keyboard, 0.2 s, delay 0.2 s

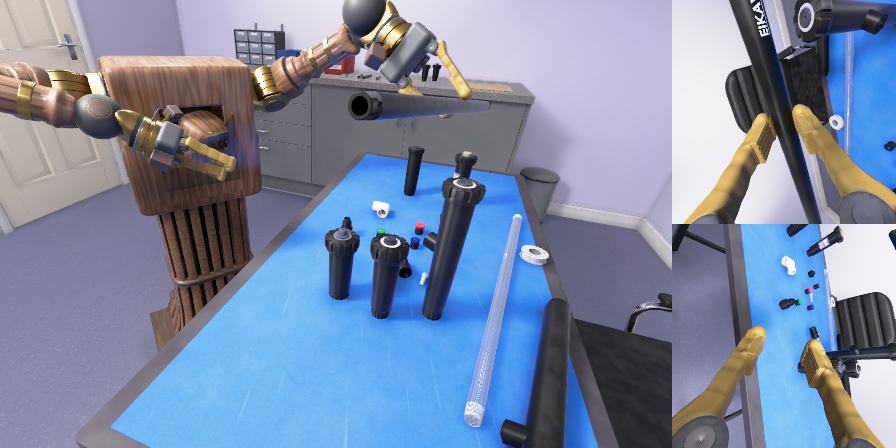R -215 242 624, 83 49 27, 55 -61 -57, 38. L 185 85 536, 67 55 -50, -53 82 19, 19. Camera 418, 2 50 87, 100 -4 0

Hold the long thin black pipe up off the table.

R> d21 r27 s24 k7 e9 l8 L> a46 f11 s6 i4 e4 j2 x19
